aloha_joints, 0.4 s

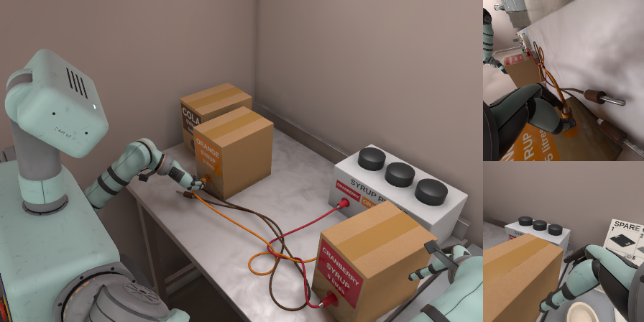R joints 52 56 5 67 112 -101 41, 610 -391 209, -4 59 -81, 100 6 -1, 54, tips 13 -5 105, 13 85 105, 6 37 62. L joints 9 22 8 128 73 -86 -67, 475 246 52, 80 14 -58, -8 99 12, 5, tips 13 -27 105, 13 -51 105, 5 -38 53. Torso joints 213. Base. Camera 28 -587 828, 47 65 -60, 81 -59 0
[0.150, 0.386, 0.136, 2.239, 1.274, -1.504, -1.164, 0.06, 0.013, -0.027, 0.105, 0.013, -0.051, 0.105, 0.005, -0.038, 0.053, 0.916, 0.972, 0.082, 1.176, 1.950, -1.770, 0.719, 0.66, 0.013, -0.005, 0.105, 0.013, 0.085, 0.105, 0.006, 0.037, 0.062, 0.213, 0.000, 0.000, 0.000]

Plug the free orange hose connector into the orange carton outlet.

[0.164, 0.383, 0.141, 2.224, 1.276, -1.507, -1.170, 0.00, 0.018, -0.061, 0.087, 0.020, -0.020, 0.087, 0.005, -0.038, 0.053, 0.918, 0.970, 0.081, 1.173, 1.949, -1.769, 0.717, 0.66, 0.013, -0.005, 0.105, 0.013, 0.085, 0.105, 0.006, 0.037, 0.062, 0.213, 0.000, 0.000, 0.000]
